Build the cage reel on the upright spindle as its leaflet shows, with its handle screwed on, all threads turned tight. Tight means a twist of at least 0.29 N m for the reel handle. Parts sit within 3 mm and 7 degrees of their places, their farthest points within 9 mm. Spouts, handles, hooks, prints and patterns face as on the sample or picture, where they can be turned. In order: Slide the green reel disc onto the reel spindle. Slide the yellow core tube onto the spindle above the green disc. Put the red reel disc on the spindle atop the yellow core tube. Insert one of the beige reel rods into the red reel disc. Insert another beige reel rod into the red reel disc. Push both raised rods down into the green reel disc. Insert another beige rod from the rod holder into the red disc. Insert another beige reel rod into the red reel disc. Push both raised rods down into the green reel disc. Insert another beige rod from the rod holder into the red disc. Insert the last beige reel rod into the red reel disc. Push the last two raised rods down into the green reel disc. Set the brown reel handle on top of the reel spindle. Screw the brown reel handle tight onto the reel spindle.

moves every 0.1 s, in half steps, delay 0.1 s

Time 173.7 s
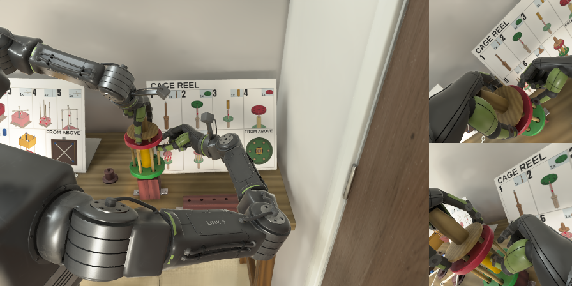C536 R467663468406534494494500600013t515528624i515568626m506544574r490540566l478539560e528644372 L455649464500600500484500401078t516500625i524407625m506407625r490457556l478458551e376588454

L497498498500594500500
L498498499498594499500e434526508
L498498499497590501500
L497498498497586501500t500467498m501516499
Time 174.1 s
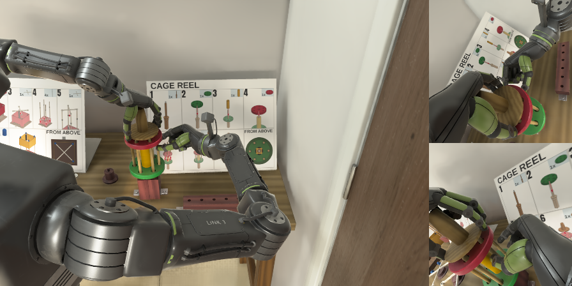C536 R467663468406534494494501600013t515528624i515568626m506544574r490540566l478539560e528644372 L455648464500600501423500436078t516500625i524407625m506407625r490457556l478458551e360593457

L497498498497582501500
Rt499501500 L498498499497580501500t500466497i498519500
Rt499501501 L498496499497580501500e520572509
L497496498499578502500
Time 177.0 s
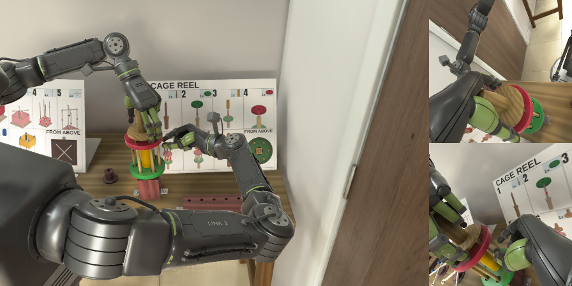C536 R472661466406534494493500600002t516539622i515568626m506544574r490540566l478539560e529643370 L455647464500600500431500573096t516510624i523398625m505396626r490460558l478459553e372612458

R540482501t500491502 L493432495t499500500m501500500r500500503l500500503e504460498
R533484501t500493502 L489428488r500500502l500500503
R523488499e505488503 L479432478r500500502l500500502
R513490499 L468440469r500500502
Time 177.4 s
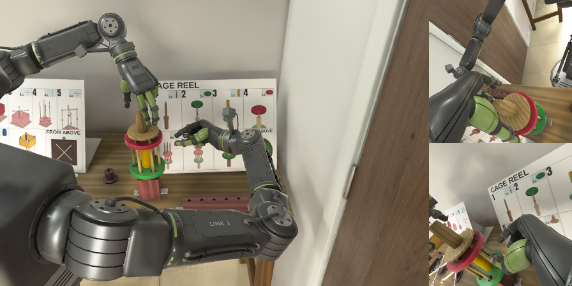C536 R481658467406534494494500600011t515529624i515568626m506544574r490540566l478539560e530642370 L454633462500600500432500573096t515510624i523397625m506395626r490460563l478460557e372604458

R504494501 L457454456r500500502
L449466446r500500502l501500501
L449474446
L455480452e455490498
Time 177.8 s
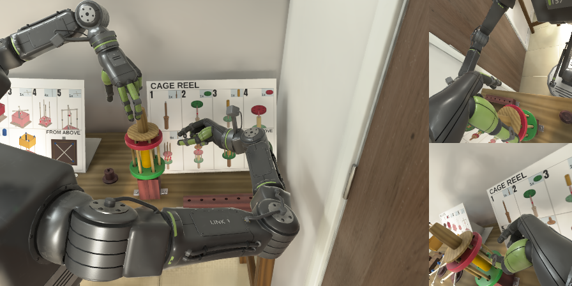C536 R482657467406534494494501600012t515528625i515568626m506544574r490540566l478539560e531640370 L445624452500600501432500573096t515510624i523398625m506395626r490460565l479461559e364601458

L466486465
L479492478
L489494488
hold
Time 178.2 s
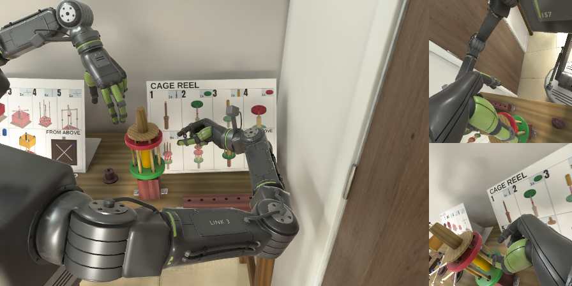C536 R482657467406534494494501600012t515528625i515568626m506544574r490540566l478539560e531640370 L439621446500600500432500573096t515510624i523398625m506395626r490460566l479461559e356599458

hold
hold
hold
hold
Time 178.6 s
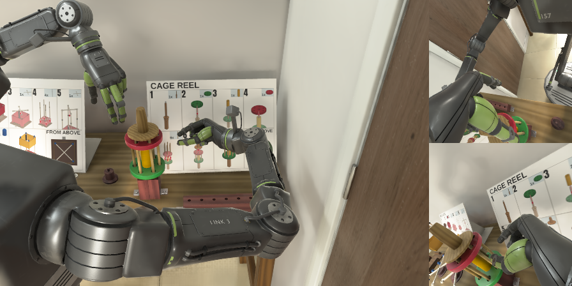C536 R482657467406534494494501600012t515528625i515568626m506544574r490540566l478539560e531640370 L439621445500600500432500573096t515510624i523398625m506395626r490460566l479461559e356599458

hold
hold
hold
hold
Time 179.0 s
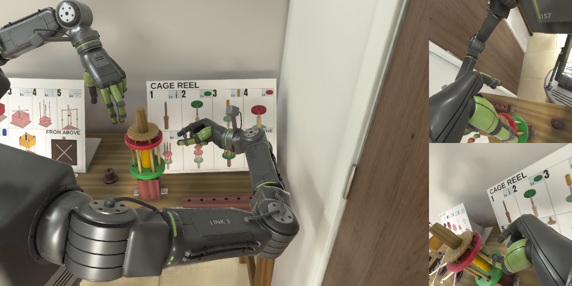C536 R482657467406534494494501600012t515528625i515568626m506544574r490540566l478539560e531640370 L439621445500600500432500573096t515510624i523398625m506395626r490460566l479461559e356599458

done
